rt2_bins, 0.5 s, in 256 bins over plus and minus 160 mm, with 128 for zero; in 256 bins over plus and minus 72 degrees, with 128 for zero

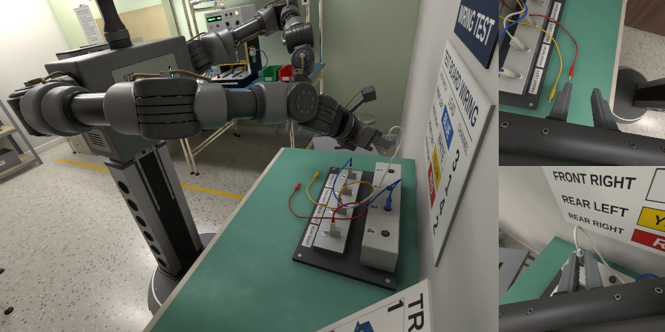R 733 159 981, 59 60 -54, 72 -70 0, 10. L 475 202 972, 6 -57 -82, -100 -10 0, 30. Base. Camera 799 -474 1309, -53 67 -52, 83 53 -15

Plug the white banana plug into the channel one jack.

0 138 148 83 128 128 128 255 128 128 128 128 128 128 186 128 128 128
